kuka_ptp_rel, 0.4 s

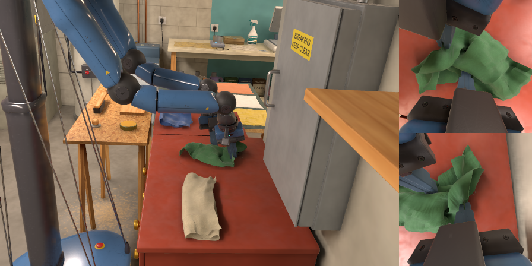R joints -2 25 65 14 -75 -88, 642 -143 952, 25 25 -94, 97 -7 24, 2. L joints -24 27 59 17 -69 -69, 585 -74 940, 16 -37 -91, -99 -5 -15, 0. Torso joints 844. Base. Camera 418 -1292 1530, 8 91 -40, 100 -6 6

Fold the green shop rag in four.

R: PTP_REL {A1 -0.07, A2 -0.07, A3 0.17, A4 -0.05, A5 -0.06, A6 0.09}
R: GRIP(0.0)
L: PTP_REL {A1 0.53, A2 -1.61, A3 2.45, A4 0.09, A5 -0.94, A6 -0.28}
L: GRIP(0.2)
